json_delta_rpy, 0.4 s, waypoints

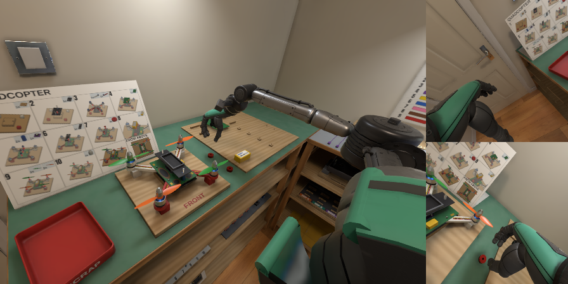R 521 -505 968, 0 1 -100, 100 6 0, 32, tips 15 23 124, 24 70 125, 6 70 125, -10 40 66, -21 39 59. L 432 286 1086, 1 0 -100, -100 1 -1, 96, tips 15 12 123, 21 -106 124, 4 -106 125, -13 -107 122, -28 -104 102. Base. Head -46 26. Camera 126 -66 1305, 56 -64 -52, -71 -70 10

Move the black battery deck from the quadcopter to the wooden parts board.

{"right": {"position": {"x": -5.9, "y": 63.0, "z": 20.7}, "rotation": {"roll": 0.1, "pitch": 0.5, "yaw": 28.2}, "middle": {"middle_x": 0.0, "middle_y": 0.3, "middle_z": 0.0}, "ring": {"ring_x": 0.0, "ring_y": -0.5, "ring_z": -0.6}, "little": {"little_x": 0.2, "little_y": 0.1, "little_z": 0.0}}, "left": {"position": {"x": 0.3, "y": 0.1, "z": -0.2}}, "base": {"forward": 0.0, "left": 0.1, "turn_left": 0.0}, "head": {"pan": 0.1, "tilt": 0.0}}
